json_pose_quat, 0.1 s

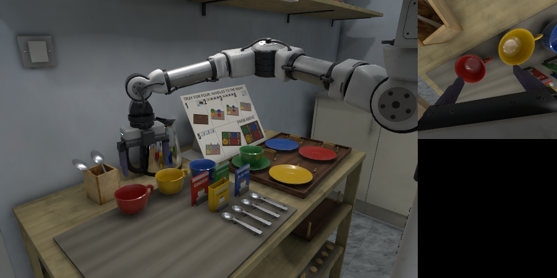R 683 392 133, -1 0 -100, 11 -99 0, 110. Base. Camera -16 559 461, 83 -44 -34, -47 -88 -1
{"arm": {"position": [0.683, 0.392, 0.133], "rotation": [0.001, -0.999, -0.053, 0.004], "gripper": 0.110}, "base": [0.000, 0.000, 0.000]}

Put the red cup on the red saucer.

{"arm": {"position": [0.677, 0.432, 0.121], "rotation": [0.000, -0.999, 0.047, 0.001]}}
